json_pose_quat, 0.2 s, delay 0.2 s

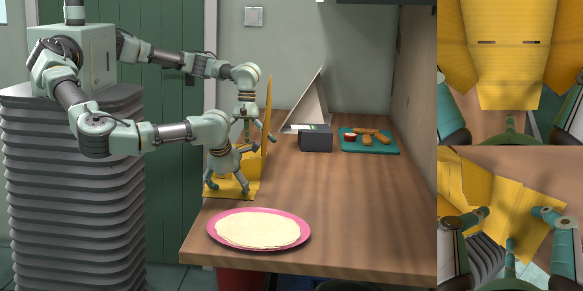R 566 -205 32, 12 60 -79, -14 -78 -61, 80, tips 0 -48 147, 42 24 147, -41 24 147. L 540 181 29, 1 -21 -98, -84 -53 11, 142, tips 0 109 127, 104 -60 119, -92 -54 133. Base. Camera 808 -1656 558, -18 94 -28, 98 20 2
{"right": {"position": [0.566, -0.205, 0.032], "rotation": [0.323, -0.942, 0.086, -0.033], "gripper": 0.080, "thumb": [0.000, -0.048, 0.147], "index": [0.042, 0.024, 0.147], "middle": [-0.041, 0.024, 0.147]}, "left": {"position": [0.540, 0.181, 0.029], "rotation": [0.091, 0.873, -0.476, 0.054], "gripper": 0.142, "thumb": [0.000, 0.109, 0.127], "index": [0.104, -0.060, 0.119], "middle": [-0.092, -0.054, 0.133]}, "base": [0.000, 0.000, 0.000]}

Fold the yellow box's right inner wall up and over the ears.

{"right": {"position": [0.565, -0.203, 0.020], "rotation": [0.325, -0.941, 0.088, -0.034], "gripper": 0.098, "index": [0.049, 0.031, 0.147], "middle": [-0.052, 0.038, 0.147]}, "left": {"position": [0.540, 0.178, 0.030], "thumb": [0.000, 0.105, 0.130], "index": [0.092, -0.053, 0.132], "middle": [-0.090, -0.052, 0.134]}}
